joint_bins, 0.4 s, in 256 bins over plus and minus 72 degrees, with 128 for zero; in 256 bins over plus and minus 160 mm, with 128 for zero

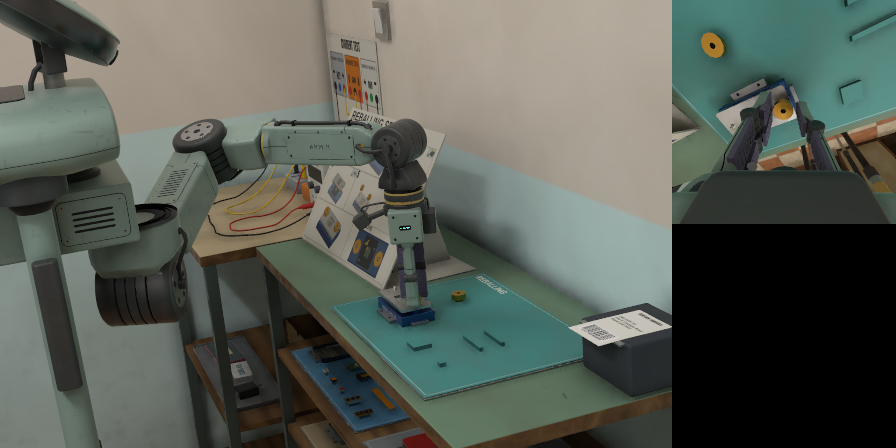R joints -67 108 81 114 -110 -90 -25, 656 50 59, 0 0 -100, -41 -91 0, 32. Torso joints 574. Camera 111 -1446 638, 26 92 -27, 95 -30 -11

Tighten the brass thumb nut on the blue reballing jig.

128 129 129 128 127 129 38 66 127
